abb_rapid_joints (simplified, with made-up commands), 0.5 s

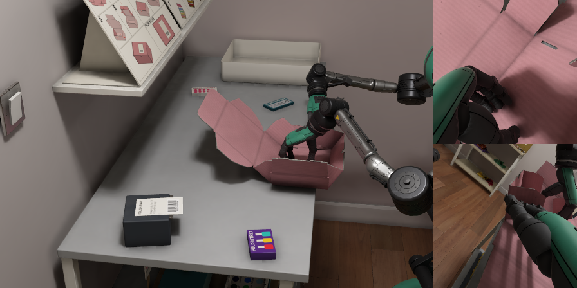R joints 16 53 7 98 109 -94 -75, 427 -306 803, -1 32 -95, 7 94 32, 28, tips 56 104 74, 26 141 100, 5 152 103, -18 146 97, -39 120 89. L joints 72 8 -64 91 37 -82 37, 536 -112 818, -4 2 -100, -86 51 5, 31, tips 15 -23 124, 21 -68 125, 4 -71 125, -13 -71 122, -28 -73 109. Torso joints 161. Base. Camera 809 1493 1706, -2 -89 -45, -100 3 -2
T_ROB_R: MoveAbsJ [16.2,52.8,7.0,97.6,109.3,-93.9,-74.7], v10, fine, tool0;
T_ROB_R: g_MoveTo 27.9;
T_ROB_R: Set_thumb [55.6,103.7,74.3];
T_ROB_R: Set_index [26.4,140.9,100.3];
T_ROB_R: Set_middle [5.2,152.2,103.1];
T_ROB_R: Set_ring [-18.3,145.7,96.7];
T_ROB_R: Set_little [-39.3,120.2,88.6];
T_ROB_L: MoveAbsJ [72.1,8.5,-63.8,91.5,36.5,-81.6,37.4], v10, fine, tool0;
T_ROB_L: g_MoveTo 31.4;
T_ROB_L: Set_thumb [14.7,-23.3,124.0];
T_ROB_L: Set_index [20.9,-68.3,125.1];
T_ROB_L: Set_middle [4.2,-70.9,125.0];
T_ROB_L: Set_ring [-12.7,-71.2,121.7];
T_ROB_L: Set_little [-27.7,-73.0,109.0];
Set_torso [160.7];
Set_base [0.0,0.0,0.0];

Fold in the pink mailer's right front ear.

T_ROB_R: MoveAbsJ [18.9,51.0,3.4,98.6,107.4,-92.8,-76.3], v50, fine, tool0;
T_ROB_R: g_MoveTo 29.0;
T_ROB_R: Set_thumb [55.6,103.6,74.3];
T_ROB_R: Set_index [26.7,143.8,96.2];
T_ROB_R: Set_middle [4.8,153.2,101.9];
T_ROB_R: Set_ring [-17.8,145.0,96.9];
T_ROB_R: Set_little [-40.0,123.0,85.0];
T_ROB_L: MoveAbsJ [71.8,8.2,-64.3,90.2,37.0,-81.7,36.9], v20, fine, tool0;
T_ROB_L: g_MoveTo 37.0;
T_ROB_L: Set_thumb [14.8,-23.1,124.0];
T_ROB_L: Set_index [21.9,-77.9,126.8];
T_ROB_L: Set_middle [3.2,-72.4,126.4];
T_ROB_L: Set_ring [-12.7,-71.1,121.7];
T_ROB_L: Set_little [-27.6,-73.1,109.0];
